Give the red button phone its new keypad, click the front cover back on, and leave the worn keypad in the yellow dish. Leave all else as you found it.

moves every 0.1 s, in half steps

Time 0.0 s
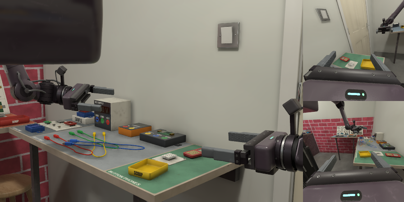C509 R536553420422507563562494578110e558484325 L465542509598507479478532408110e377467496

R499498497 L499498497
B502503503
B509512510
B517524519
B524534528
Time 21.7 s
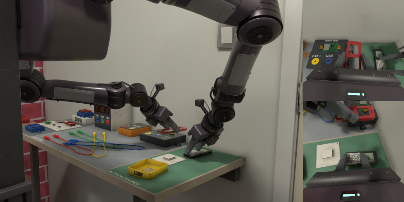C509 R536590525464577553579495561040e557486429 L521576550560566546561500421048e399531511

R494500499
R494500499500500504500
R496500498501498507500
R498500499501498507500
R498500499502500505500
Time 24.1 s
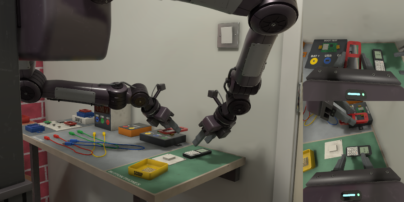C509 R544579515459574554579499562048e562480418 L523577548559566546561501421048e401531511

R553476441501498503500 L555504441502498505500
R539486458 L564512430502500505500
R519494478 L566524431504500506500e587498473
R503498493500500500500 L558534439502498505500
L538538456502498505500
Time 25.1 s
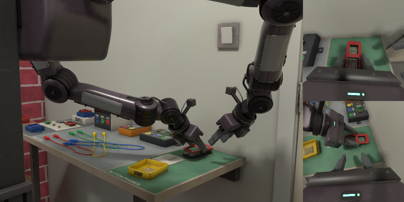C509 R553576506457573554578500562048e563476410 L543588528553569550562509422048e427530504

hold
R498498499
hold
hold
L495502502
L495506502
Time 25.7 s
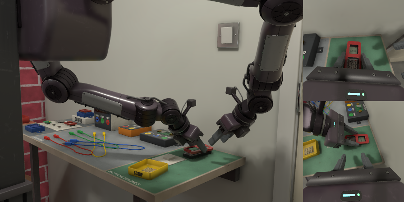C509 R553576506457573554578500562048e563476410 L543588528553569550562509422048e427530504

L496508500499502502500
L496506498
L495502498500500500500
L493498497503500499500
L493498497507500499500
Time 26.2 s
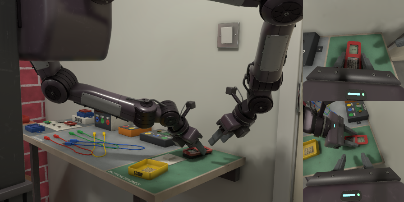C509 R553576506457573554578500562048e563476410 L542590527553569550561510421048e426530504

L495500498512500497500
L495500502510500498500
L494498504502500496500
L494500504493500492500
L495504502487500490500
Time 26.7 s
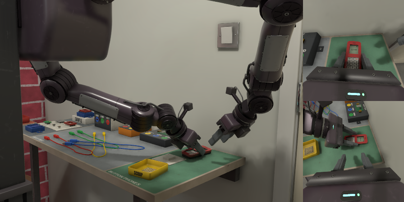C509 R553576506457573554578500562048e563476410 L541590528556566551562509422048e425530504

L496504500487500490500
L496502500489500491500
hold
hold
hold
L496506498499500502500
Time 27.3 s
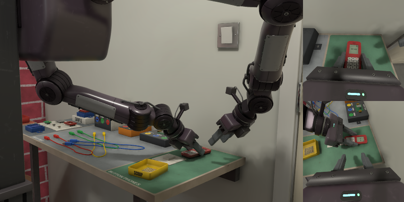C509 R553576506457573554578500562048e563476410 L541591528559566547562500421048e422531504

L495512498
L491522496497500503500
L487532494
L485536493497500507500
L486536492
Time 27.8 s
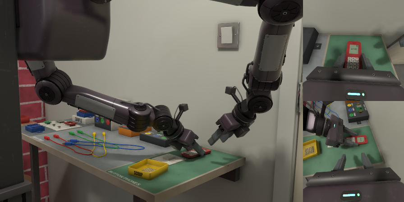C509 R553576506457573554578500562048e563476410 L541592528560565547562500422048e422531504

L488532492
L491524496495502506500
L495510498498502505500
L498498499498500504500e501502494
L498494499499500502500
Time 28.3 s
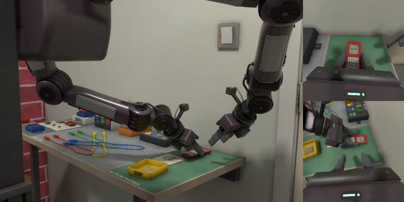C509 R553576506457573554578500562048e563477410 L541591528559566547562500422048e422532503

L498492499
L497492501
L496494500
hold
hold
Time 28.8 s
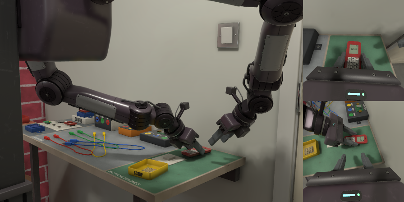C509 R553576506457573554578500562048e563476410 L541591528559566547562500422048e422532503

hold
L498500499501500498500
L497504501
L496504500
L496502498501500498517
hold
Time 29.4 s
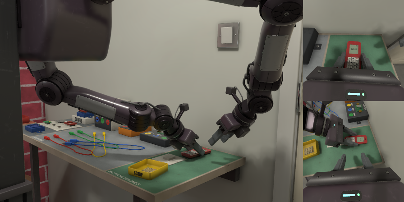C509 R553576506457573554578500562048e563476410 L541592528559565547562500422048e422532503

hold
hold
hold
hold
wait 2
L496486498
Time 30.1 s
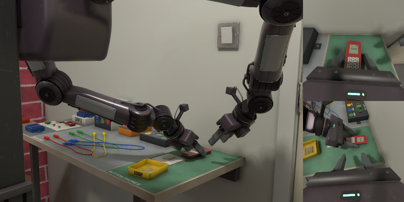C509 R553576506457573554578500562048e563476410 L541592528559565547562500422065e422532503

L490470498500500500524
L474448490
L457434483
L446432478
L446442480
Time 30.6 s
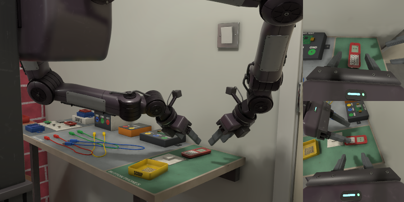C509 R553576506457573554578500562048e563476410 L533578525559565547562500421081e412532508

L463464485
L482482492
hold
L496498500
hold
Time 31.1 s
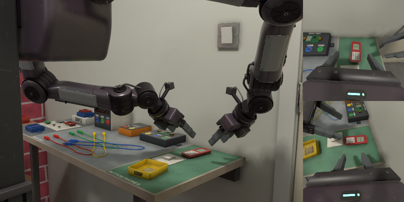C509 R553576506457573554578500562048e563476410 L528573522559565547562500422089e408531510

hold
hold
hold
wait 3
L498498499
Le502504490
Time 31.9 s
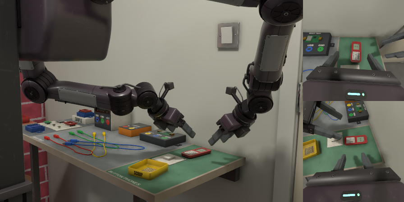C509 R553576506457573554578500562048e563476410 L528573522559565547562500422089e408531510

hold
hold
hold
hold
hold
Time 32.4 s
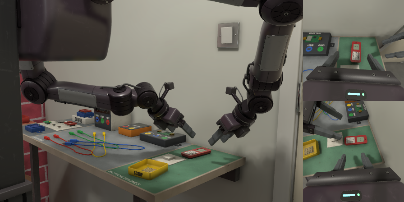C509 R553576506457573554578500562048e563476410 L528573522559565547562500422089e408532509

done
